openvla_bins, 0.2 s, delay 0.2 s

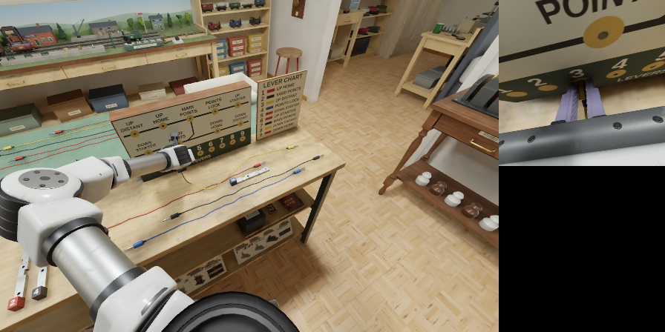R -295 -15 870, -34 6 94, 87 -36 34, 14. Base. Head -12 45. Camera 664, 0 -71 -71

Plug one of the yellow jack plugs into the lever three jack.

128 128 128 128 128 128 59 128 128 128 128 128
